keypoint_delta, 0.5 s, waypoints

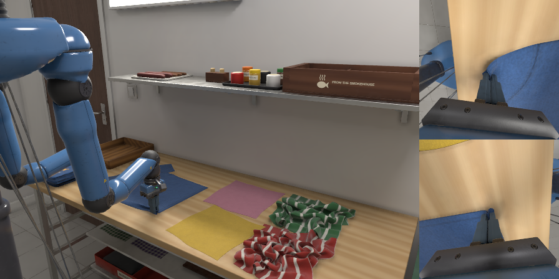R -245 705 1273, 1 100 1, -66 1 -75, 6. L -566 706 1433, 0 100 0, 66 0 75, 5. Base. Camera 724, -1 30 95, 100 2 0

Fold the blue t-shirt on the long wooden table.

R499489493495500495502500502 L497486486495500496501500503
